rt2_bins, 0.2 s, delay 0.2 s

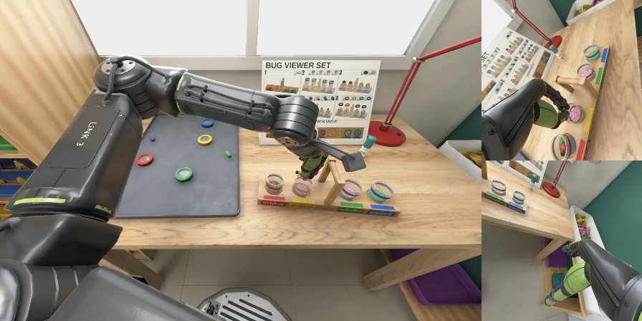R 195 -467 919, 0 0 -100, 99 -14 0, 96, tips 15 -12 123, 21 106 124, 4 106 125, -13 107 122, -28 104 102. L 441 -37 841, 1 0 -100, -87 50 -1, 2, tips 15 -36 124, 23 -49 125, 7 -56 125, -10 -42 59, -21 -40 53. Base. Head 20 45. Camera 96 26 1192, 67 24 -71, 34 -94 0

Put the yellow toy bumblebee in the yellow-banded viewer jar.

0 128 128 128 128 128 128 0 128 128 128 128 128 128 128 128 128 128 128 128 128 128 128 130 128 121 128 128 128 255 128 128 128 128 128 128 128 128 128 128 128 128 128 128 128 128 128 128 128 128
